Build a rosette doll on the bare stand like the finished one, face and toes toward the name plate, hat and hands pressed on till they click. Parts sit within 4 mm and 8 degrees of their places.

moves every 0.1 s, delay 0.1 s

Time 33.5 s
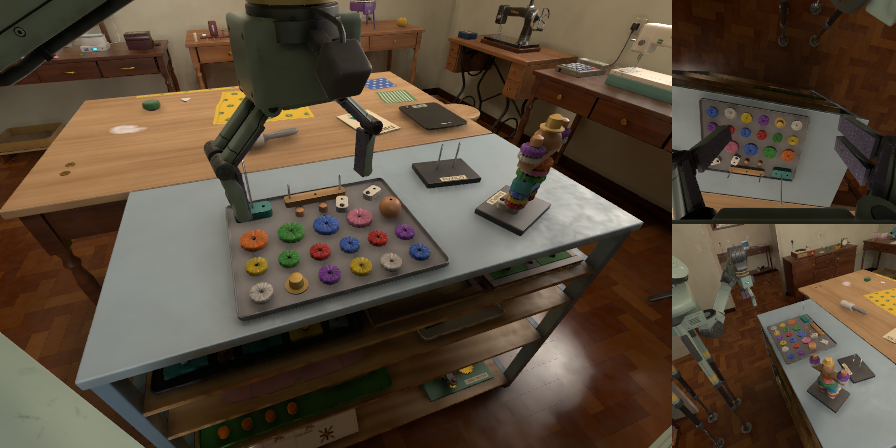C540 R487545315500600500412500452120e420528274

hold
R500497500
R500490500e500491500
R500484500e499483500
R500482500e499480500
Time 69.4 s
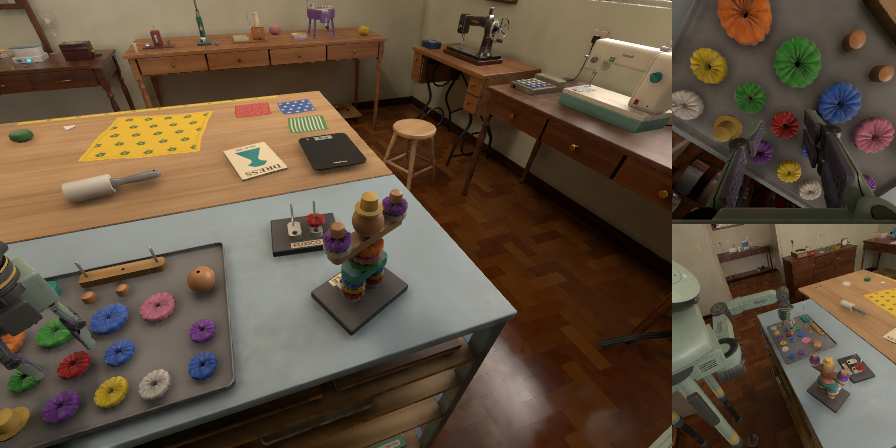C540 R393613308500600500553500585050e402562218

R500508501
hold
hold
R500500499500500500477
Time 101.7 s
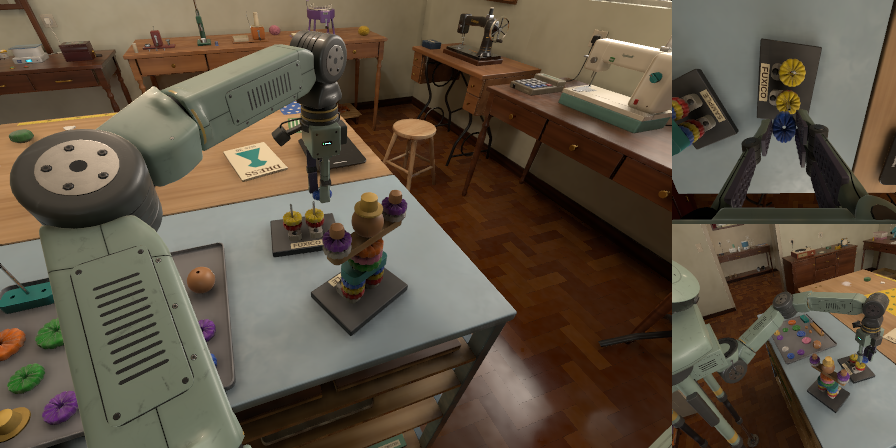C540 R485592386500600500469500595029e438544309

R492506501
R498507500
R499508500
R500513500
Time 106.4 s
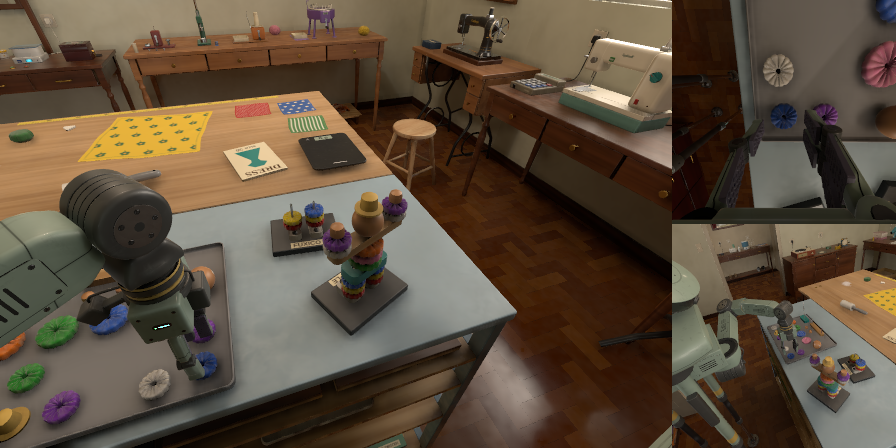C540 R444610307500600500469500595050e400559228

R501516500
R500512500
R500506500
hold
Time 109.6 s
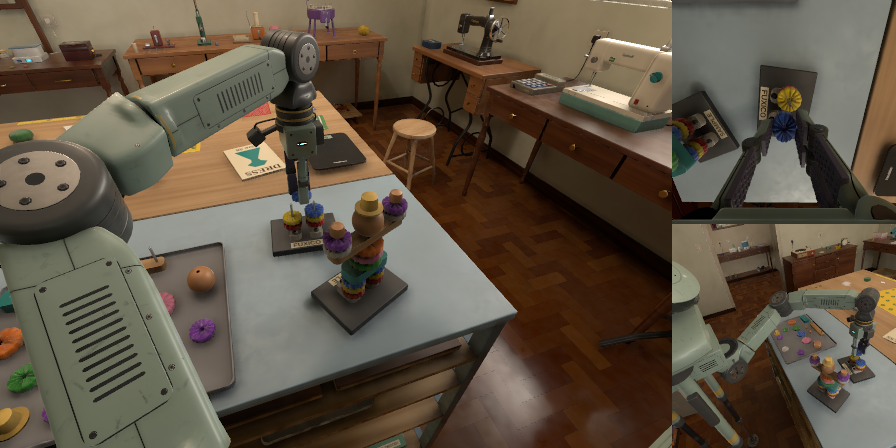C540 R477591383500600500469500595029e433544306

hold
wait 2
R490502500
R482503500
R484504500
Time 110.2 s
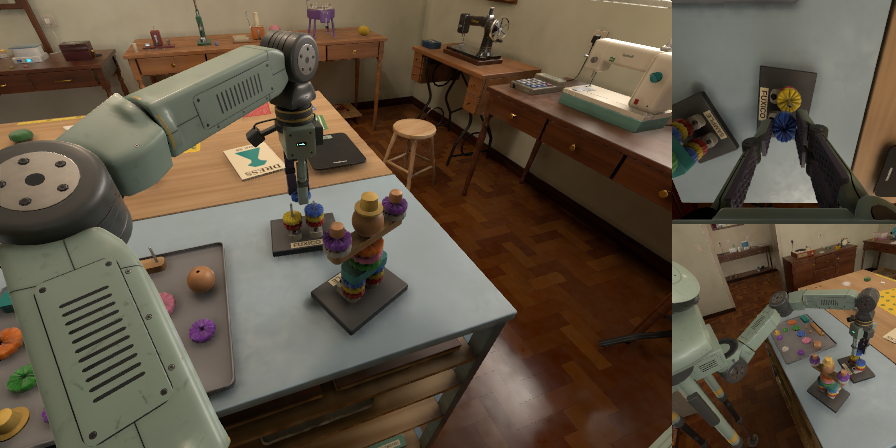C540 R474592383500600500469500595029e431545305

R493505500
R498507500
R499508500
R500513500
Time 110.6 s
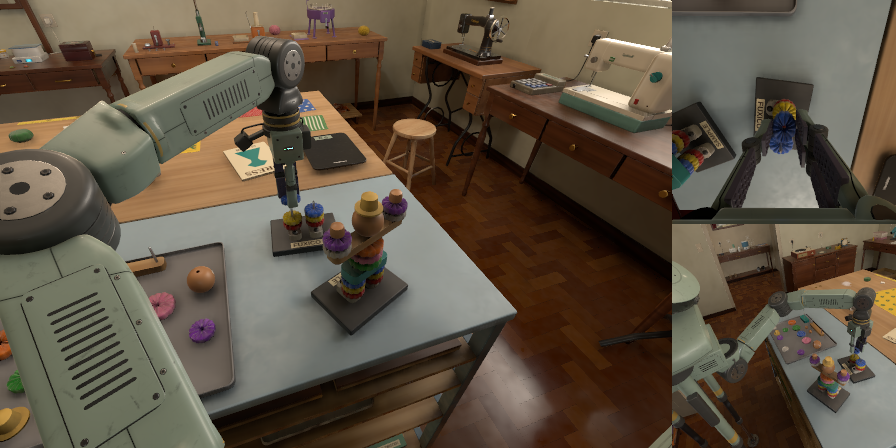C540 R471594383500600500469500595029e430546304

R500517500
R500518500
R500513500
R500508500
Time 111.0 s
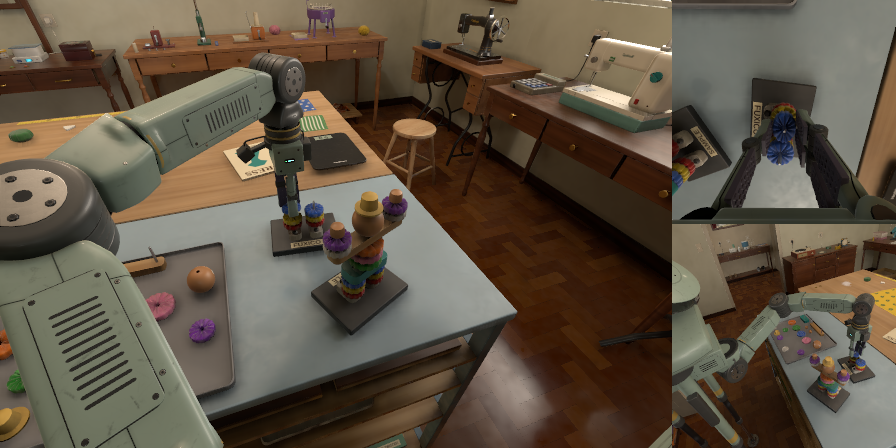C540 R471601383500600500469500595029e429549304

hold
hold
hold
R500499500500500500520
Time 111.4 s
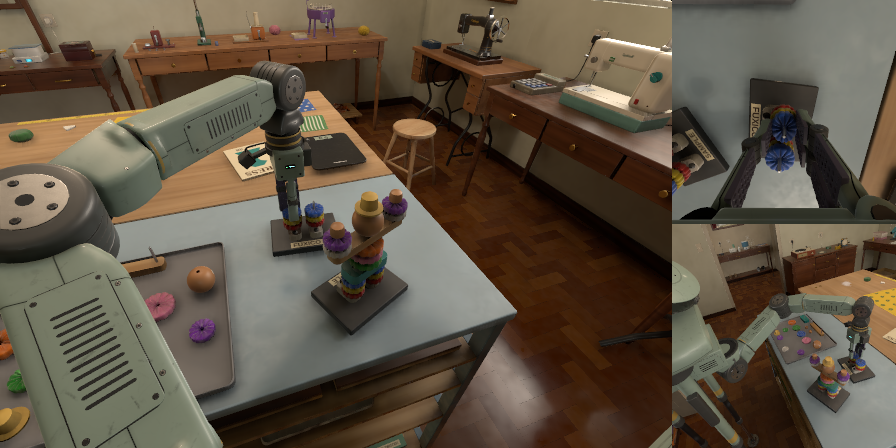C540 R471602383500600500469500595031e428549304

hold
hold
hold
hold
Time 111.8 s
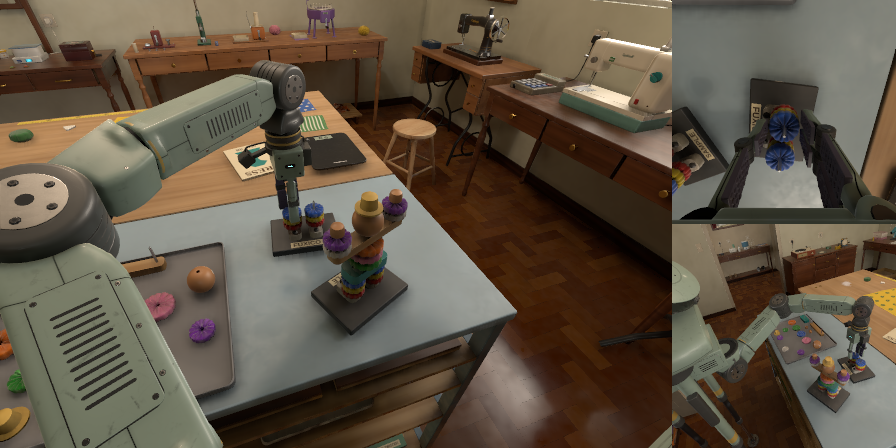C540 R471602383500600500469500595049e428549304

hold
R500496500
R498488499
R489483495
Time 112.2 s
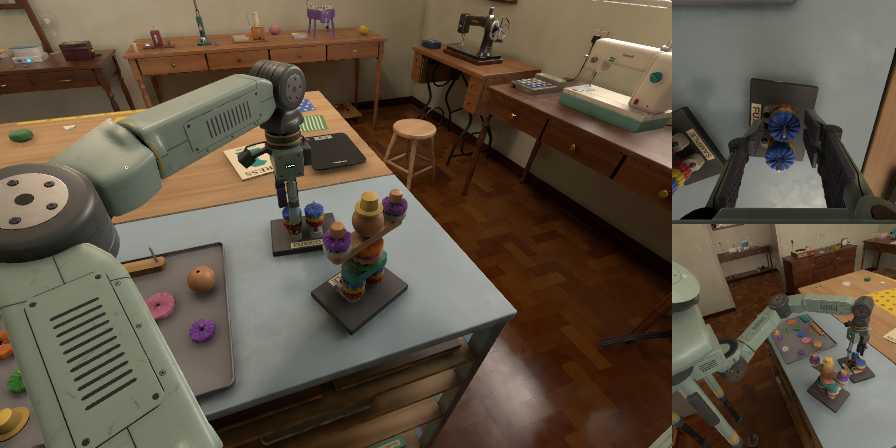C540 R471600383500600500469500595050e429548304

R473482490500500501500
R457484484
R448485480500500502500e477496471
R442487477499500502500
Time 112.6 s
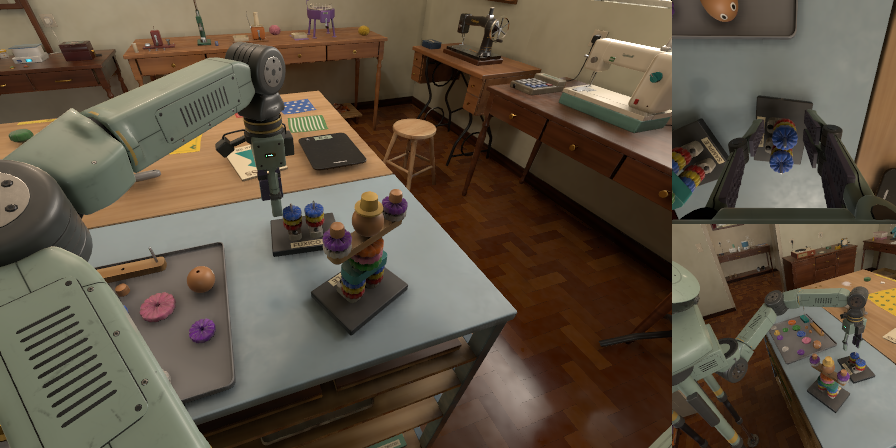C540 R458593378499600500469500595050e422545294

R441490476498500502500
R441492477499500503500
R440494477499500504500
R440497476499500503500
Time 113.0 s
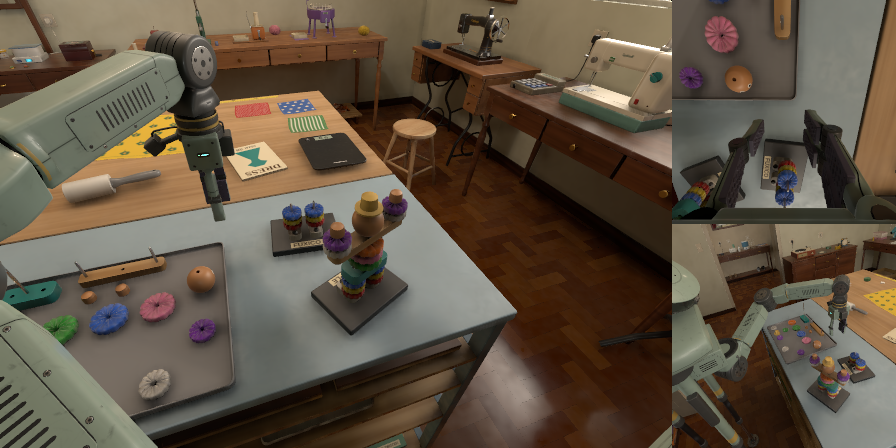C540 R433589368495600499469499595050e413544281

R440500476498500503500
R440504477498500503500
R443507478499500503500
R442510477499500504500
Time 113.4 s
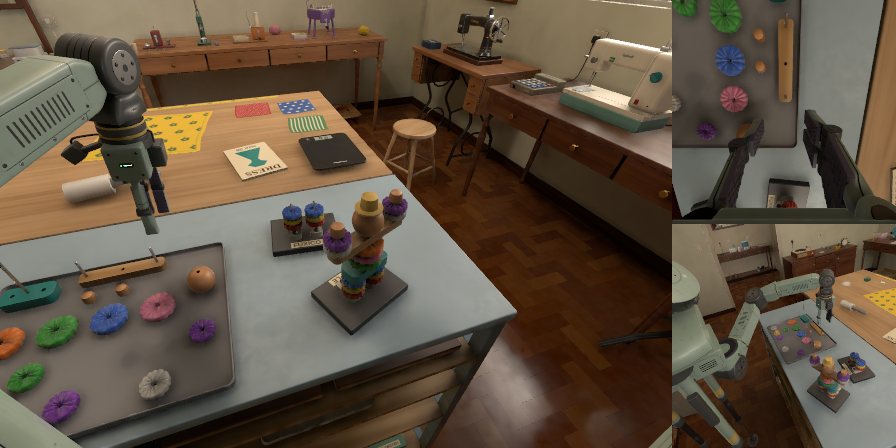C540 R404590357491600497469500595050e408545270

R441512477
R442514478499500503500
R443516478499500503500e491513485
R447518479499500503500
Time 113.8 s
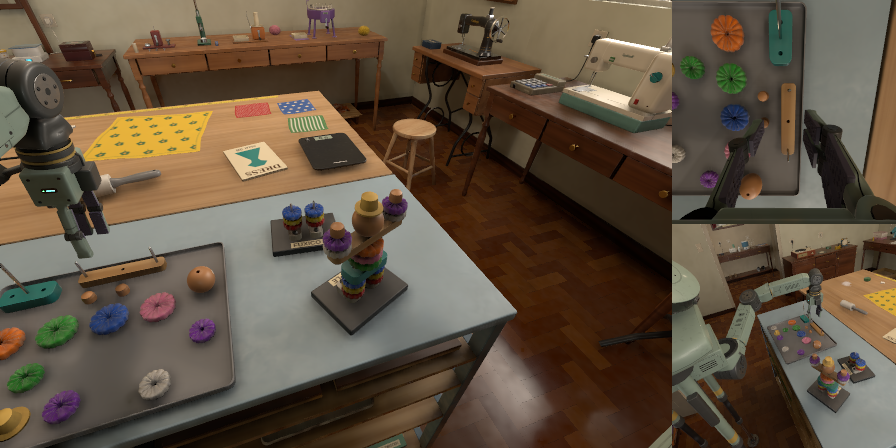C540 R381595348487599496469500595050e404550262

R453517482499500503500
R463516486
R475515490
R487511495
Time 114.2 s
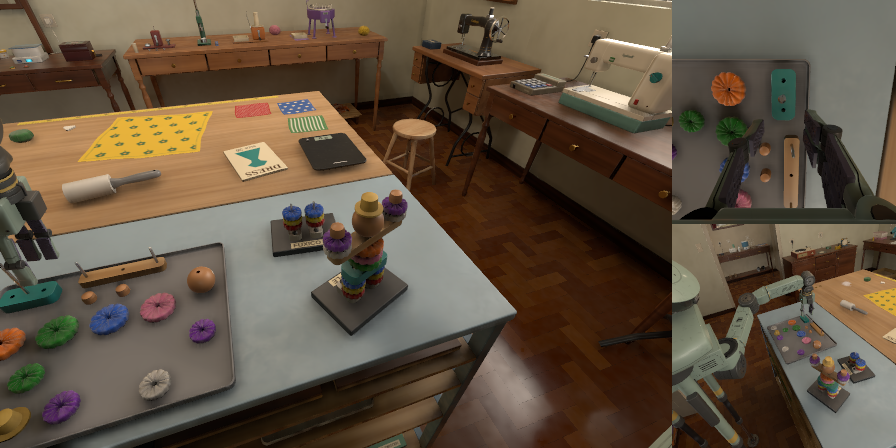C540 R363603341485599495469501595050e402554259

hold
R500501500
hold
hold
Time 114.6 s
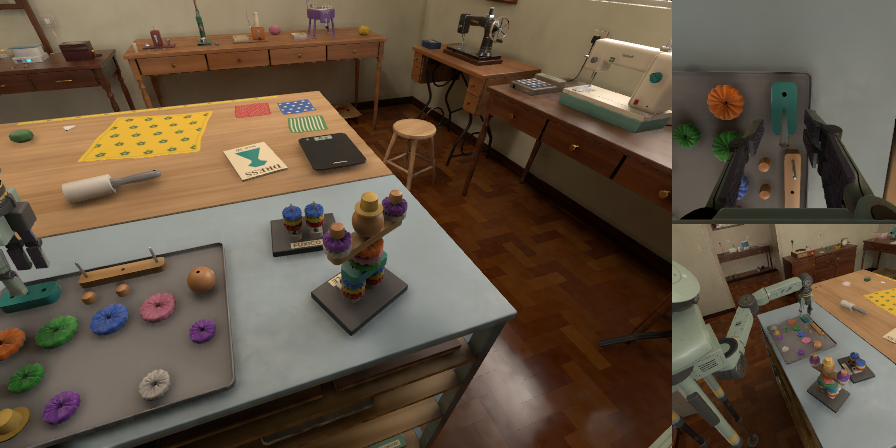C540 R361605340484599495469500595050e401555259

hold
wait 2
R500509500
R500518500
R500521500
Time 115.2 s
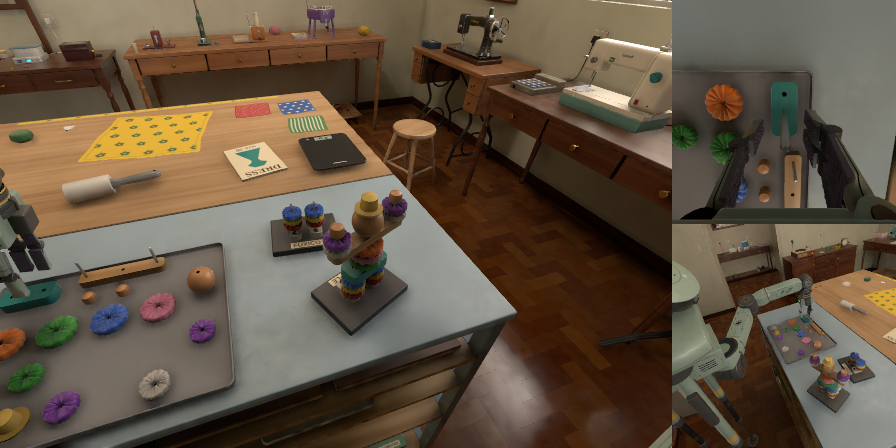C540 R361609340484599495469500595050e401556259

R500518500
R500515500
R500512500
R500507500
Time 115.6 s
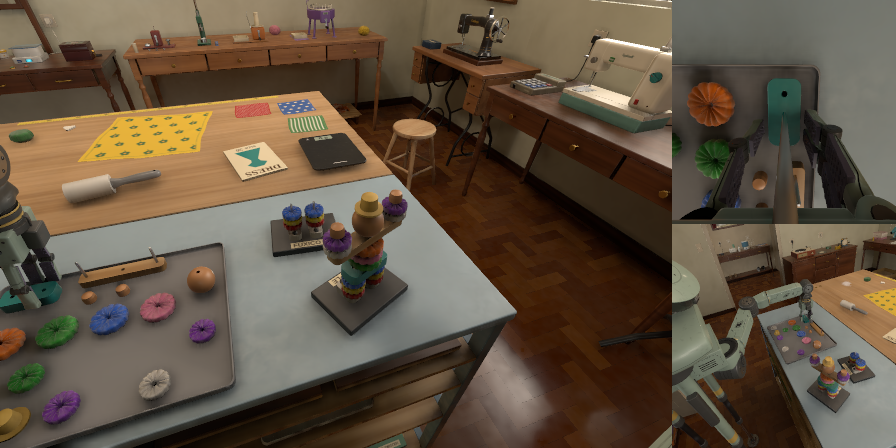C540 R361616340484599494469500595050e400560258

hold
hold
R500500500500500500481
hold
hold
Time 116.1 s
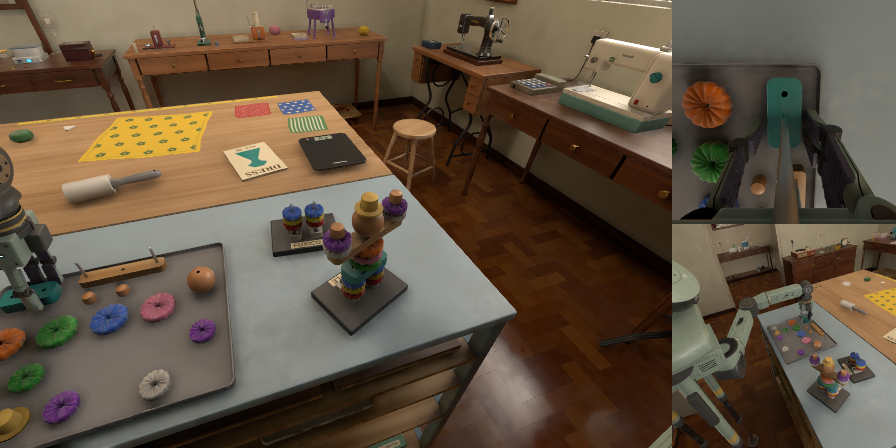C540 R361616340484599495469500595043e400560258

hold
hold
hold
R500497500
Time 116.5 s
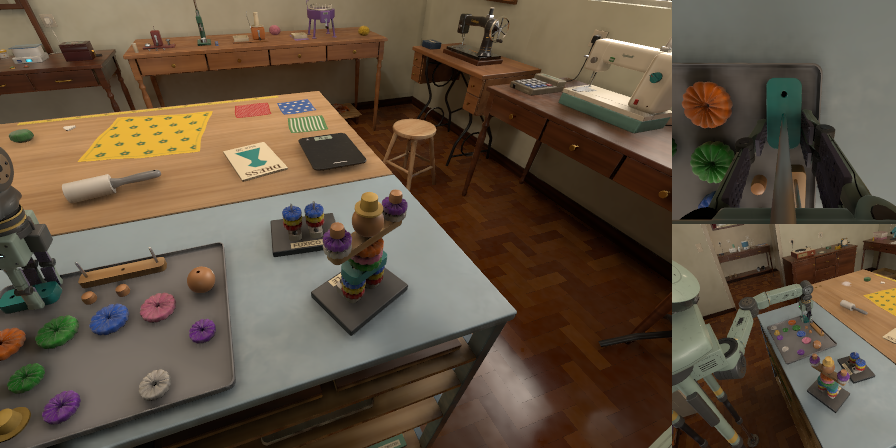C540 R361616340484599495469500595039e400560258

R500484500
R501469500
R503460501
R509457503
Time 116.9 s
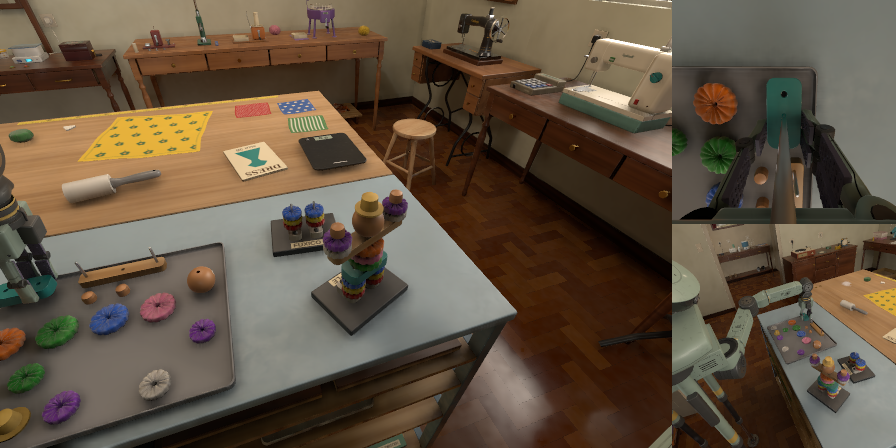C540 R361607340484599495469500595039e402555259

R527460509500501500500
R544465514
R555473517500501500500
R559479518500502500500
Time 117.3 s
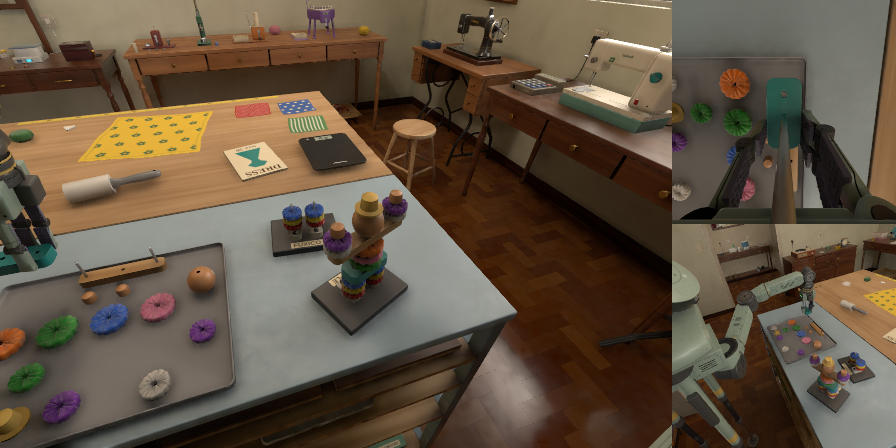C540 R375591344484599495470500595039e405546261

R561485519
R562488519499502499500
R562492519499502499500e509494521
R565495520500502499500
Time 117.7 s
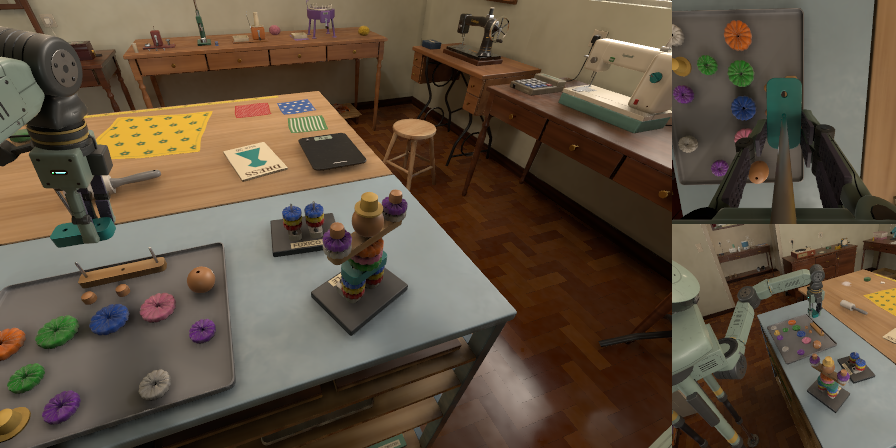C540 R405584354484599495473500596039e410541268

R562498520500502500500
R562500520
R564502520500502499500
R564504520
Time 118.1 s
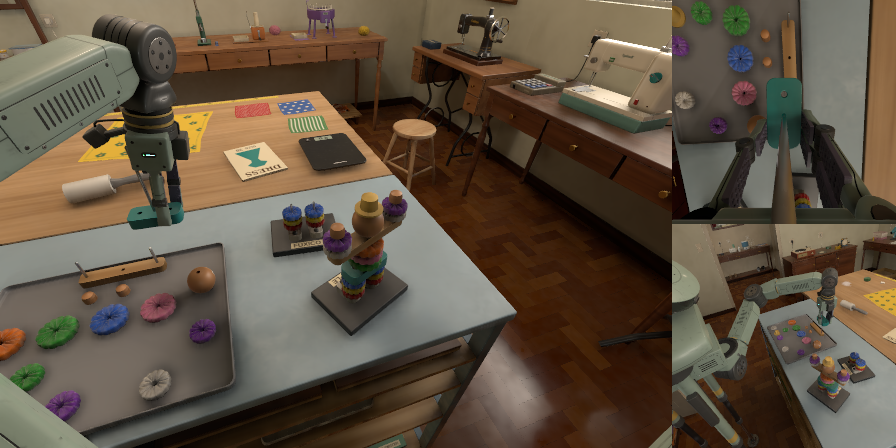C540 R429584361483598496475500597039e416538280

R561506519500502499500
R562507519
R564508520501502500500
R561508519501502500500e528505536
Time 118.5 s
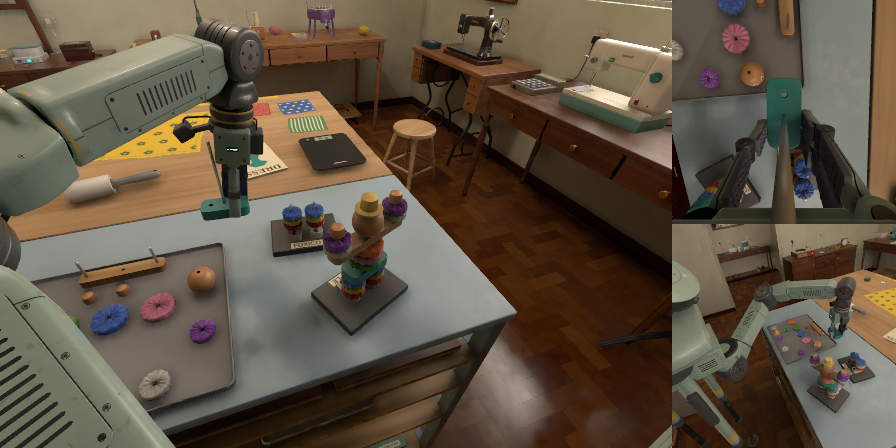C540 R456587369484599496478501597039e426538294

R556508518
R548509515500501500500
R537506511
R525504507
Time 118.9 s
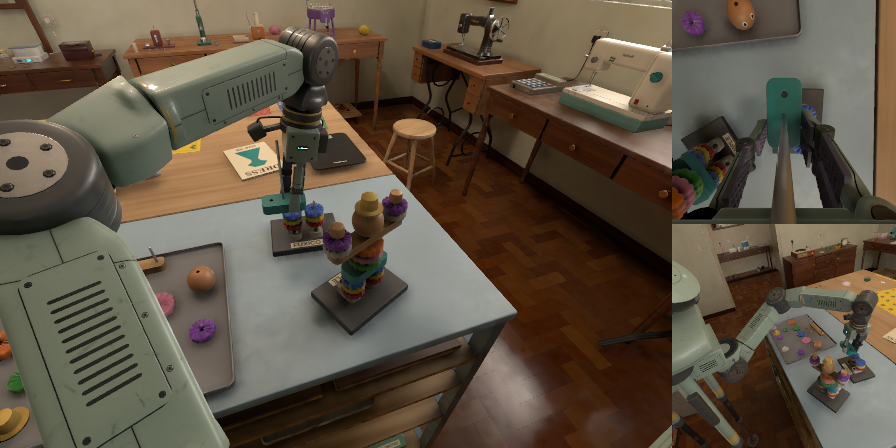C540 R479590376483598496480501598039e438539307

R511502504501500499500
hold
R500500500
hold
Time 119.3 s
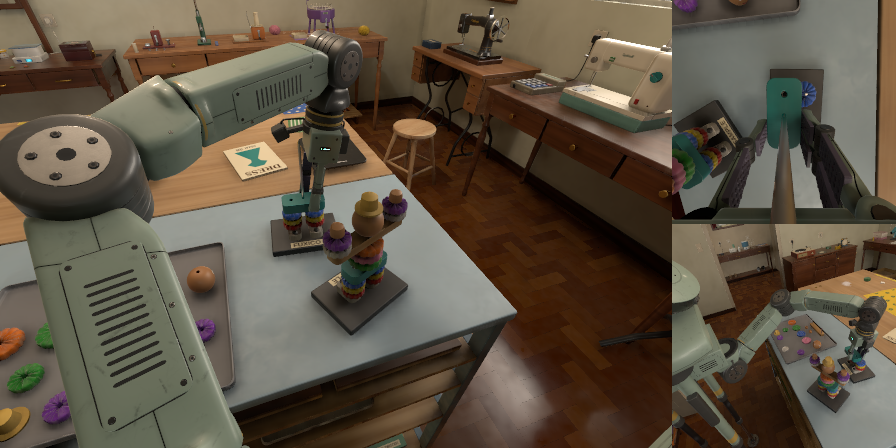C540 R483591378484599497480500598039e439540308

hold
hold
hold
R498500510
R496501519
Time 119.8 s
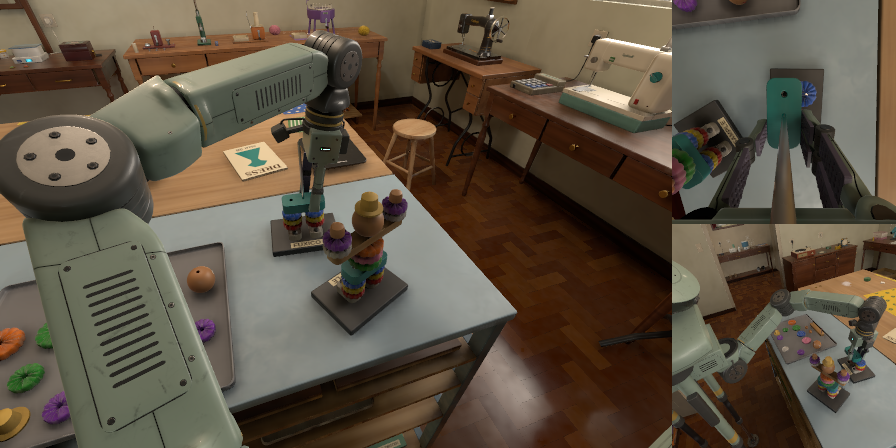C540 R483591380484599497480500598039e440540309

R496503519
R497504513
R499504506
R500506502
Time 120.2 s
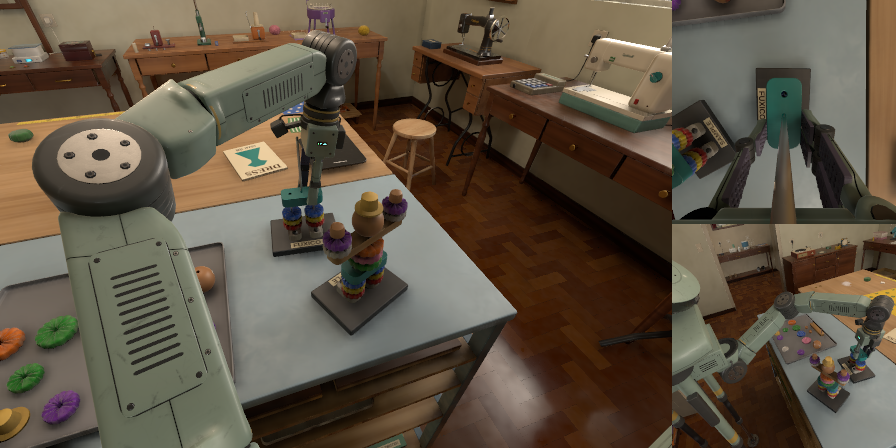C540 R482593385484599497480500598039e443542312

R500509500
R500510500
R500510500
R500509500
